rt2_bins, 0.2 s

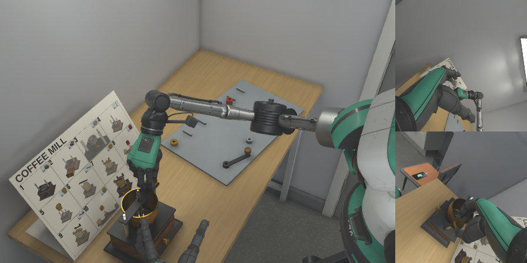R 581 -230 192, -1 0 -100, 33 94 -1, 20, tips 14 29 124, 24 64 125, 6 63 124, -9 40 62, -21 40 56. L 499 56 396, -4 -98 17, -99 7 12, 96, tips 15 12 123, 21 -106 124, 4 -106 125, -13 -107 122, -28 -104 102. Base. Camera 448 534 1096, 1 -73 -69, -100 -1 0

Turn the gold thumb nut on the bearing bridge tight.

0 128 128 128 127 129 46 242 128 126 129 128 127 128 128 128 128 128 128 128 128 128 128 128 128 128 128 128 128 0 128 128 128 128 128 128 128 128 128 128 128 128 128 128 128 128 128 128
